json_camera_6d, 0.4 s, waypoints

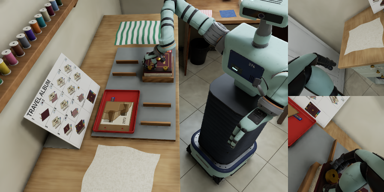R 36 -167 1188, 7 65 75, -93 -23 29, 35, tips 12 16 104, 20 63 105, 6 63 105. L 310 123 651, 8 66 75, 82 -47 32, 81, tips 13 10 103, 18 -89 104, 3 -90 105. Base. Camera 1798, -8 -66 -75
{"right": {"position": [0.036, -0.167, 1.188], "rotation": [-0.361, 0.721, -0.592, -0.930, -0.229, 0.289], "gripper": 0.035, "thumb": [0.012, 0.016, 0.104], "index": [0.020, 0.063, 0.105], "middle": [0.006, 0.063, 0.105]}, "left": {"position": [0.310, 0.123, 0.651], "rotation": [-0.561, -0.592, 0.578, 0.824, -0.468, 0.320], "gripper": 0.081, "thumb": [0.013, 0.010, 0.103], "index": [0.018, -0.089, 0.104], "middle": [0.003, -0.090, 0.105]}, "base": [0.000, 0.000, 0.000]}

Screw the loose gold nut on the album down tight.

{"right": {"position": [0.035, -0.166, 1.188], "rotation": [-0.333, 0.727, -0.600, -0.940, -0.205, 0.273], "gripper": 0.034, "thumb": [0.012, 0.017, 0.104], "index": [0.020, 0.062, 0.105], "middle": [0.006, 0.062, 0.105]}, "left": {"position": [0.309, 0.124, 0.651], "rotation": [-0.562, -0.592, 0.578, 0.823, -0.468, 0.321], "gripper": 0.081, "thumb": [0.013, 0.010, 0.103], "index": [0.018, -0.089, 0.104], "middle": [0.003, -0.090, 0.105]}, "base": [0.000, 0.000, 0.000]}
